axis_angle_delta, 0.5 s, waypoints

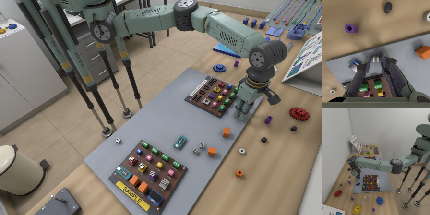R 879 50 33, -1 0 -100, -32 -95 0, 27. Base. Camera 931 -441 570, -47 47 -75, 78 61 -10

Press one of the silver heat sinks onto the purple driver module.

position: 0.1 0.1 -0.2; gripper: 0.6
